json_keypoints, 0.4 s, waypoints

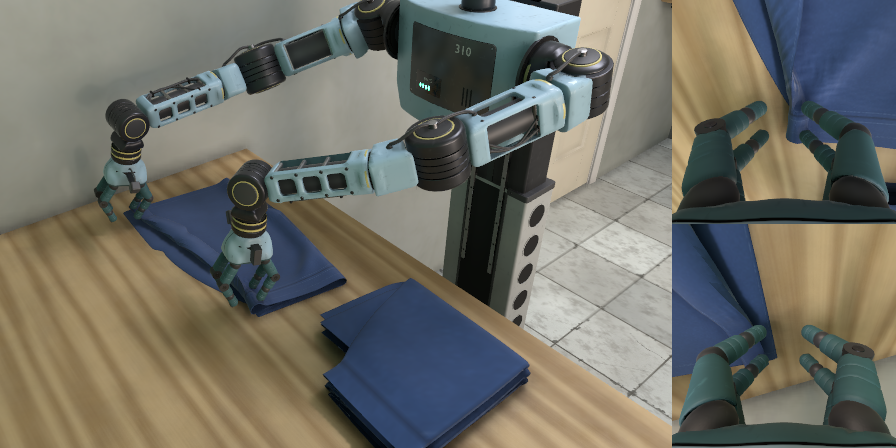R 619 -461 39, 17 -17 -97, 96 -18 20, 36, tips 19 -26 131, 19 26 131, -19 26 131, -19 -26 131. L 571 -60 37, 14 -6 -99, -96 22 -15, 35, tips 19 26 131, 19 -26 131, -19 -25 131, -19 26 131. Base. Camera 1004 725 778, -53 -64 -56, -76 65 -1
{"right": {"points": [599.0, -440.6, 155.3, 592.5, -455.8, 33.3, 646.1, -466.0, 44.4], "thumb": [18.7, -25.9, 130.8], "index": [18.6, 26.0, 130.8], "middle": [-18.6, 26.0, 130.9], "ring": [-18.6, -26.1, 130.6]}, "left": {"points": [553.2, -52.3, 155.9, 544.0, -53.7, 33.2, 597.0, -65.8, 41.7], "thumb": [18.8, 25.7, 130.8], "index": [18.6, -25.6, 130.8], "middle": [-18.6, -25.4, 131.0], "ring": [-18.6, 26.2, 130.9]}, "base": [0.0, 0.0, 0.000]}

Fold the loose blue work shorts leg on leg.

{"right": {"points": [613.5, -439.6, 156.1, 621.0, -459.4, 34.7, 673.0, -468.4, 52.2], "thumb": [18.6, -26.3, 131.0], "index": [18.6, 26.3, 130.7], "middle": [-18.6, 26.2, 131.0], "ring": [-18.6, -26.0, 130.7]}, "left": {"points": [565.4, -53.5, 156.4, 572.4, -60.6, 33.7, 623.5, -72.1, 49.5], "thumb": [18.8, 25.5, 130.8], "index": [18.6, -25.2, 130.8], "middle": [-18.6, -26.5, 131.1], "ring": [-18.6, 25.8, 130.8]}, "base": [0.1, 0.0, 0.000]}
